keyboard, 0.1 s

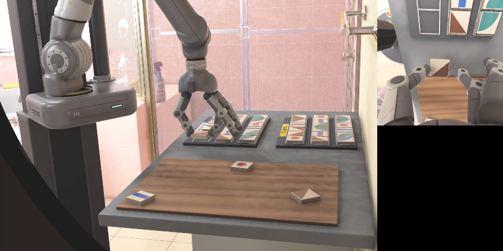R 14 395 1405, 2 100 -2, 95 -3 -31, 43, tips 0 -35 176, 30 105 171, 0 31 178, -30 107 170. Base. Camera 472, -1 26 96, 100 6 0

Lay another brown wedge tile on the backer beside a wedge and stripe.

> d2 w23 x15 ring 0 -1 0
